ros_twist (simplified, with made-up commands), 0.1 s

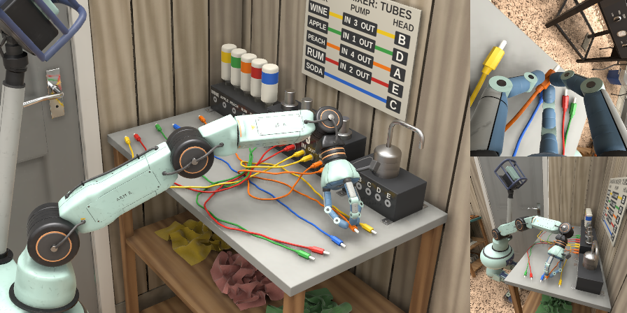R 580 -385 52, -22 -69 -69, -93 -6 36, 10, tips 0 -15 146, 9 5 144, -13 8 147. Base. Camera -453 -1343 975, 51 71 -48, 82 -58 1

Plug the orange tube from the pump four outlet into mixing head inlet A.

twist: {linear: {x: -0.009, y: 0.002, z: 0.043}, angular: {x: 0.03, y: -0.03, z: 0.44}}
gripper: {position: 0.000}
thumb: {thumb_x: 0.000, thumb_y: 0.000, thumb_z: 0.000}
index: {index_x: 0.000, index_y: 0.000, index_z: 0.000}
middle: {middle_x: 0.000, middle_y: 0.000, middle_z: 0.000}
cmd_vel: {linear: {x: 0.000, y: 0.000}, angular: {z: 0.00}}
